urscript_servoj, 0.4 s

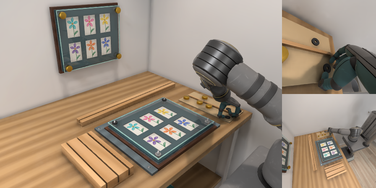R joints -37 57 -69 116 21 48 86, 344 -224 3, 0 0 -100, -59 -81 0, 16, tips 14 19 90, 14 59 91, 5 37 62. Torso joints 532. Base. Camera 12 585 511, 64 -62 -45, -68 -73 2
servoj([-0.6377, 0.9948, -1.2111, 2.0282, 0.3722, 0.8436, 1.5068])
rq_move(204)
set_thumb([0.014, 0.019, 0.090])
set_index([0.014, 0.059, 0.091])
set_middle([0.005, 0.037, 0.062])
set_torso([0.532])
set_base([0.000, 0.000, 0.0000])

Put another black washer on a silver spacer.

servoj([-0.6358, 0.9953, -1.2088, 2.0274, 0.3734, 0.8428, 1.5061])
rq_move(230)
set_thumb([0.015, 0.024, 0.090])
set_index([0.014, 0.052, 0.091])
